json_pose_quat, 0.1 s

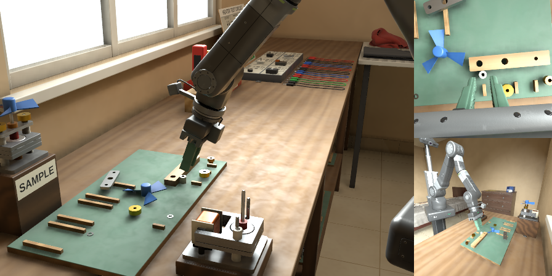R 610 130 65, 32 12 -94, 34 -94 0, 23. Base. Camera -18 809 466, 61 -72 -35, -76 -65 0
{"arm": {"position": [0.610, 0.130, 0.065], "rotation": [0.030, -0.970, -0.172, -0.169], "gripper": 0.023}, "base": [0.000, 0.000, 0.000]}

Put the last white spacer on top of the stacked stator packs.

{"arm": {"position": [0.612, 0.131, 0.059]}}
